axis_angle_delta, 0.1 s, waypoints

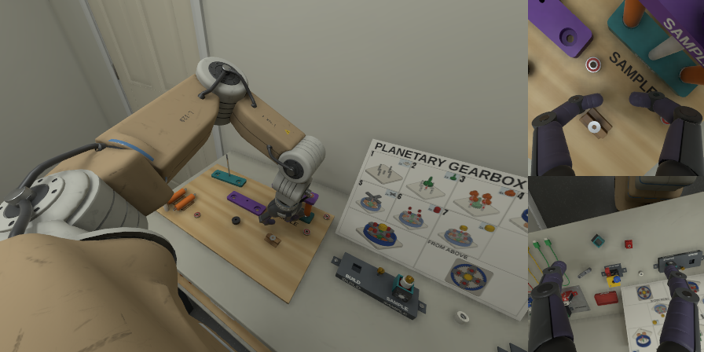R 337 -231 308, 0 0 -100, 0 100 0, 126, tips 0 -74 146, 0 74 147. L 395 343 31, 17 27 -95, 86 -52 1, 30, tips 0 24 130, 0 -23 131. Base. Head 48 39. Camera 81 65 548, 52 58 -63, 75 -67 0

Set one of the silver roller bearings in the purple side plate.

right position: 0.0 0.0 0.0; rotation: 0.58 -0.81 -0.02 0.1
left position: -0.1 -1.9 1.2; rotation: -0.28 0.02 0.96 6.6; gripper: 3.0; thumb: 0.0 0.0 -0.1; index: 0.0 0.1 -0.1
base: 0.0 0.0 0.0
